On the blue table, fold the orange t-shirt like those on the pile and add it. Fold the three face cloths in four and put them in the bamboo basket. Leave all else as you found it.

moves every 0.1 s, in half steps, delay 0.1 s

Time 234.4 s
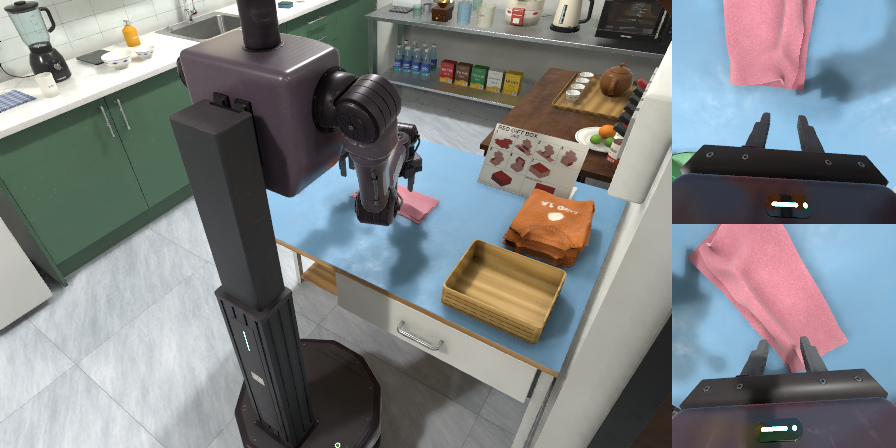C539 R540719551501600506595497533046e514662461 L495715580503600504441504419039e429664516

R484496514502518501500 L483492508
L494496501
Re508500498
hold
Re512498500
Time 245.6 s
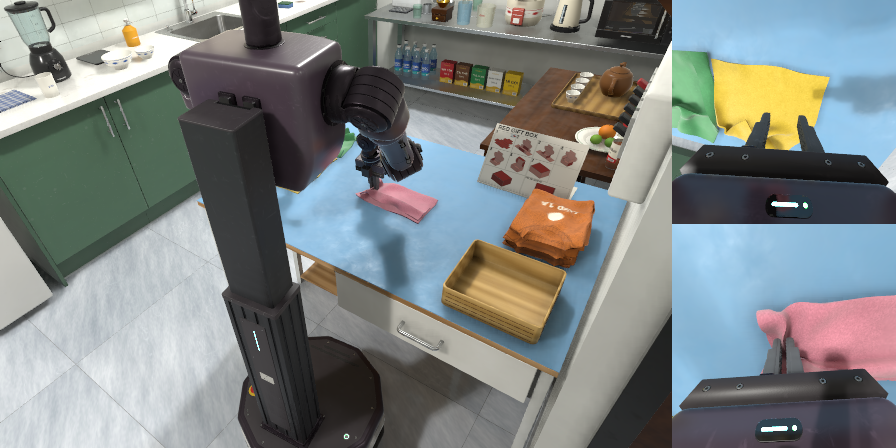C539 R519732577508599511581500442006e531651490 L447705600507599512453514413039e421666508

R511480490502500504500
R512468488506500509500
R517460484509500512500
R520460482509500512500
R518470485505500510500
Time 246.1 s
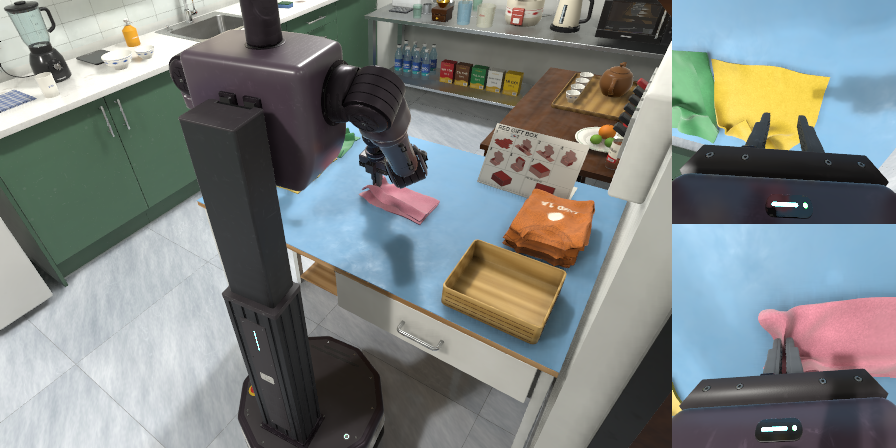C539 R523725575502599516581508442005e535654483 L447704600507599512453514413039e421666508

R512482491503500507500
R505490496
hold
R499498497
hold
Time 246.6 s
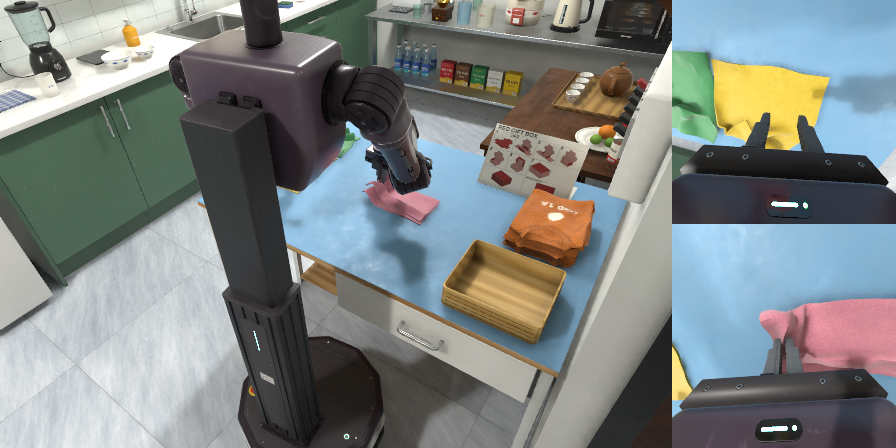C539 R525722573498598518580513442005e536655481 L447705600507599512453514413039e421666508

hold
hold
R498500499
hold
hold
hold
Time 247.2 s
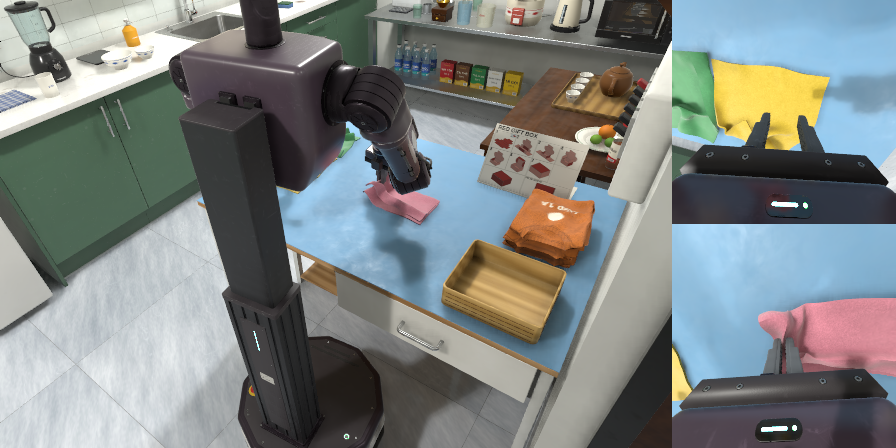C539 R525722573498598518580512442005e535655481 L447704600507599512453514413039e421666508

R504490493504500505500
R509482489506498509500
R517476484507498511500
R519470481508500514500
R524468477510500518500
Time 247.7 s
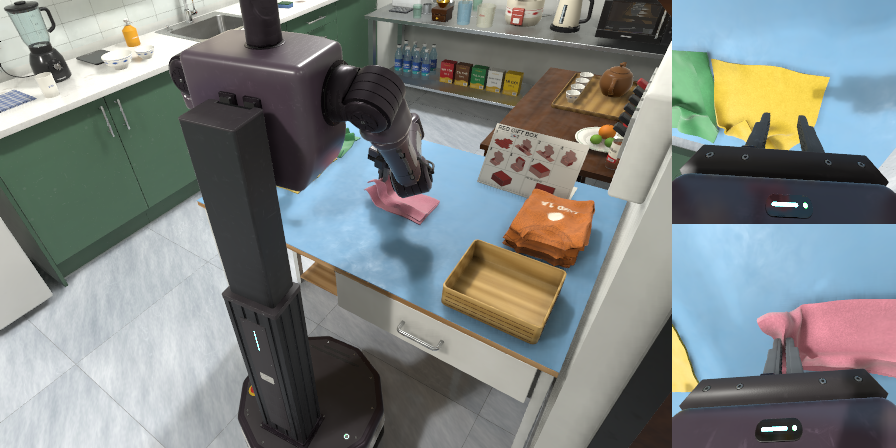C539 R527718571491597522580520443005e537657476 L447704600507599512453514413039e421666508

R527468475512498519500
R530468474511498521500
R532468475512500522500
R533476473513500520500e532496471
R532486471512498522500e543490465
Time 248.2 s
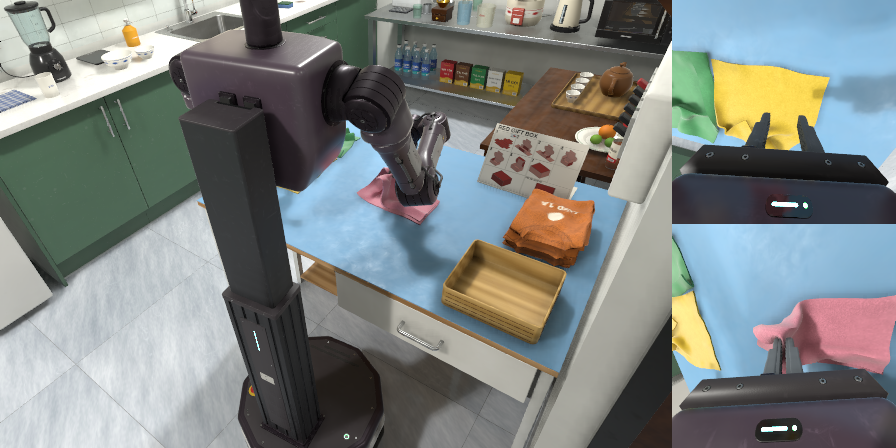C539 R535710565473591533574541447005e542658468 L447704600507599512453514413039e421666508

R534500472512498522500e541490464
R534514472512500522500e536490464
R531524472514500523500e536486464
R533528473515498521500e538482469
R533530473513498517500e531482479
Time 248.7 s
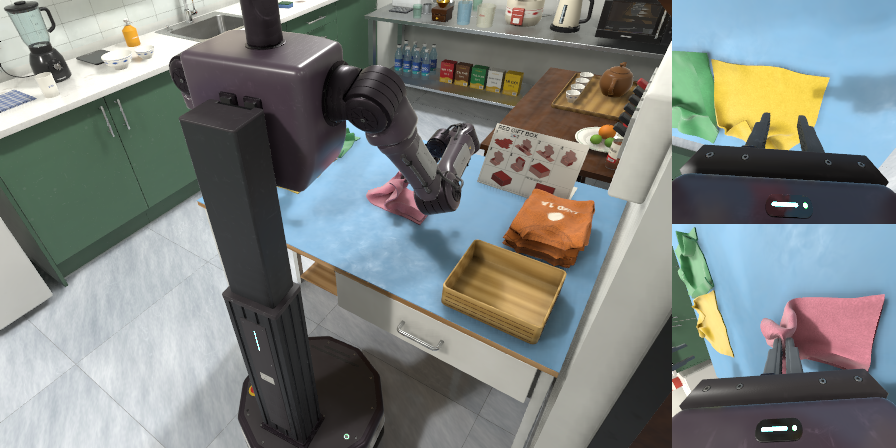C539 R545713557455579543564561454005e552654457 L447704600507599512453514413039e421666508

R527530475511500516500e520488491
R526530476509500515500
R524532477509500512500
R520530482505500510500
R514526485505500508500
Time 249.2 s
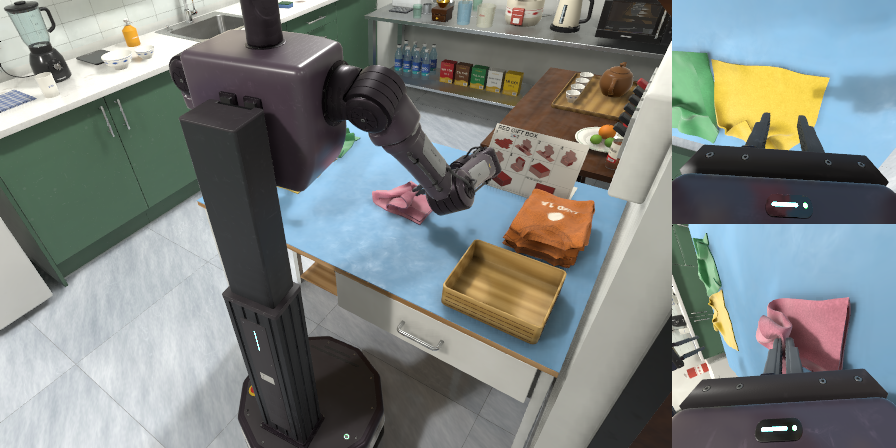C539 R552721551445568549556573460005e555652456 L448704600507599512453514413039e421666508

R509518489504500505500
R505512491502500504500
hold
hold
R498498499
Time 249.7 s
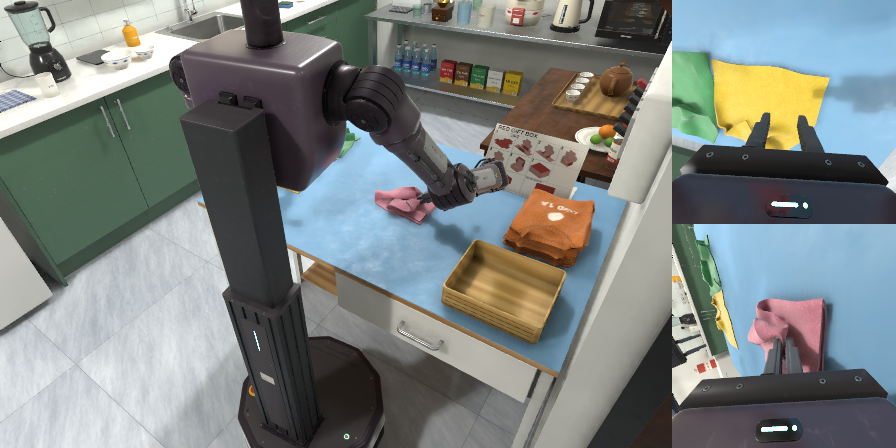C539 R555726549442564551552577462005e556651459 L448704600507599512453514413039e421666508

hold
R498498499502500501500
R498498499502500501510
R500504496500500500506
R503508495500500500524
R499500497
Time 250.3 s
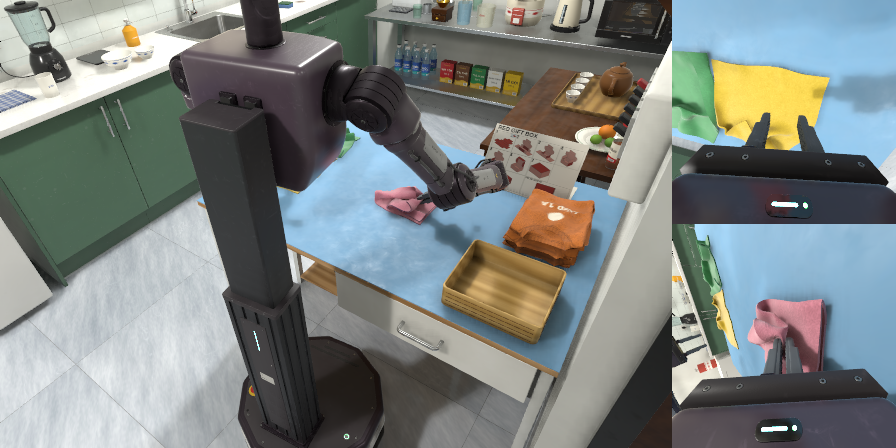C539 R556727549442564551552577463015e557650460 L447704600507599512453514413039e421666508

R493492500500500500521
R489486503
R490484505
R494488501
R499494497
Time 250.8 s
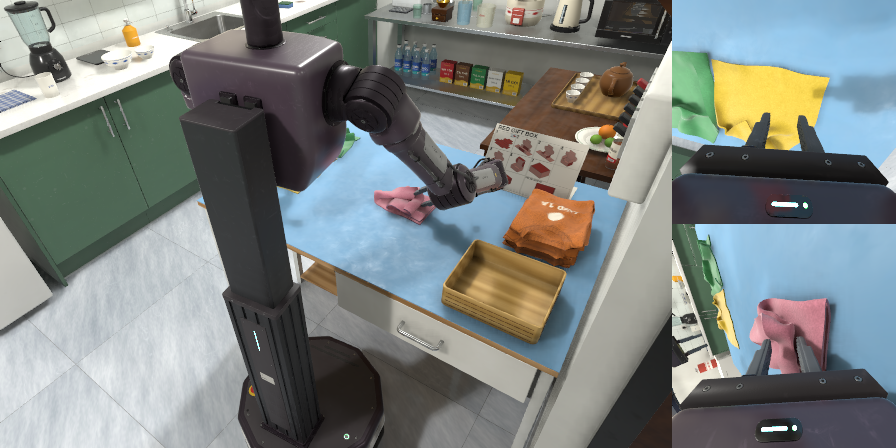C539 R554725550442563551551577463036e556651459 L447704600507599512453514413039e421666508

R508496491
R516496486
R524496480
R529494476
R532490475
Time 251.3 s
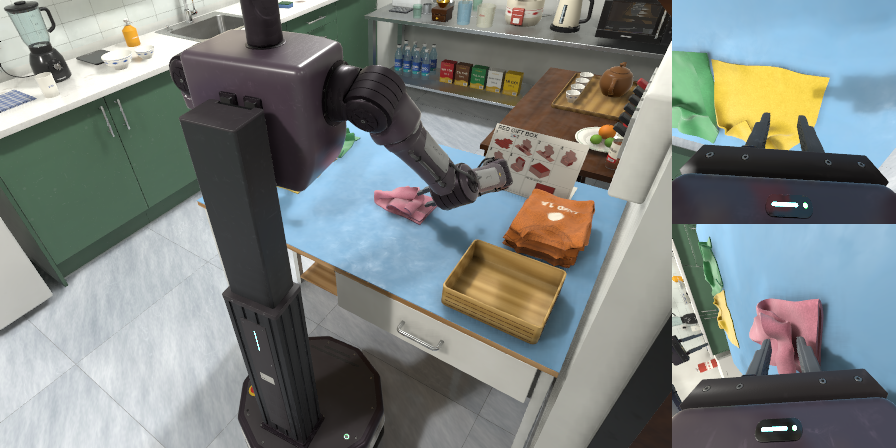C539 R558724547442563551551577463036e558650458 L448704600507599512453514413039e421666508

R533484473499500497500e525480490
R530476474493500489500e528480470
R523470479485500482500e524482461
R511464486483500478500e520484468
R505460491484500476500
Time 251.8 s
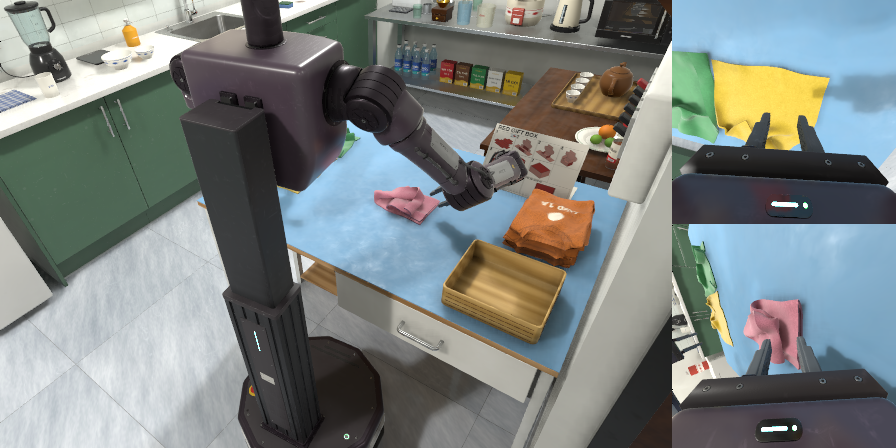C539 R567718540448572546558569457036e565645449 L448704600507599512453514413039e421666508

R501466498488500481500
R496476500493500489500
R496488500496498495500e510492504
hold
R498498499500500500500
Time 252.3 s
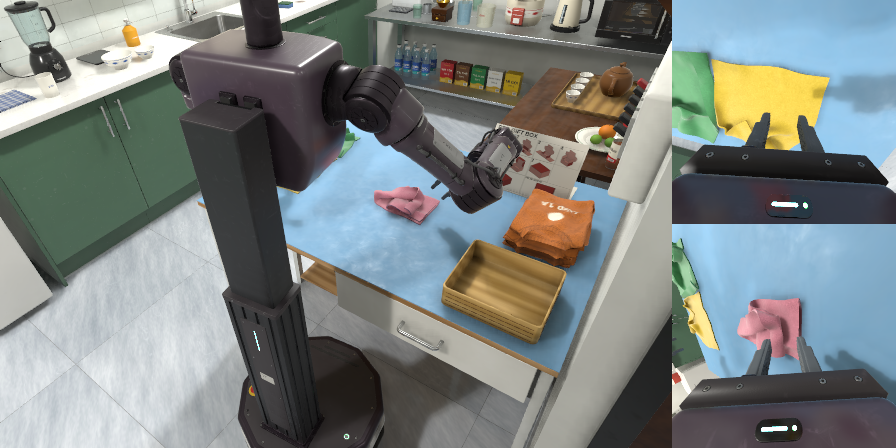C539 R568712540458582539567557453036e567643447 L447704600507599512453514413039e421666508

hold
hold
R494498501
R492498505500498500500 B500500497
R489498510 B500499494
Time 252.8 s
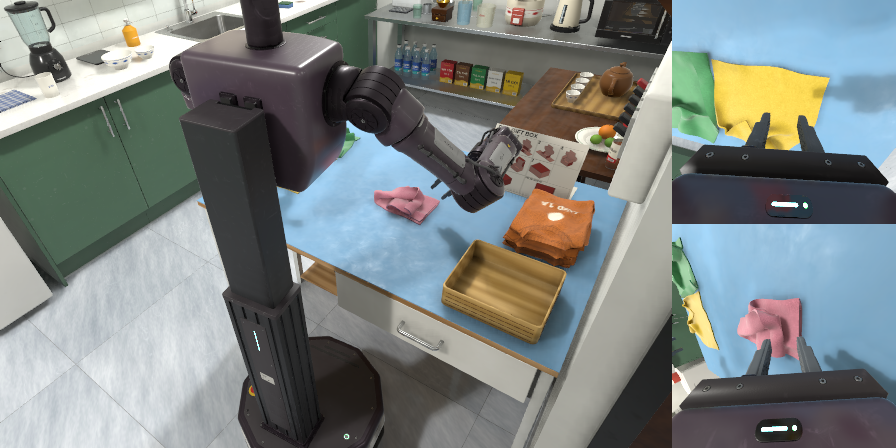C539 R567712540457582539567558453036e567643447 L448704600507599512452514413039e421666508

R487498513500496500500 B500499492
R483498516 B501498490
R480498518500496500500 B501498488
R477498521500494500500 B501498486
R475498525500492500500 B500498484
